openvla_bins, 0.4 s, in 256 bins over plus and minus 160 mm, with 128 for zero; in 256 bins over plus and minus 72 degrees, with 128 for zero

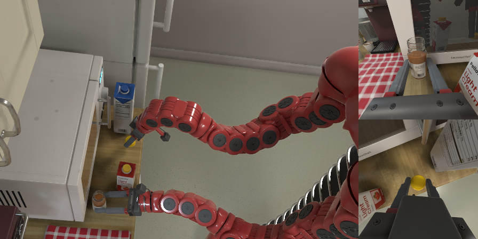R -178 75 1425, -44 40 80, 46 -67 59, 38. L -257 270 1263, -99 5 12, 4 -81 58, 42. Camera 1280, 14 -57 -81

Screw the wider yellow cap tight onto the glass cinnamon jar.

135 131 66 116 123 108 0 184 112 112 126 136 139 102
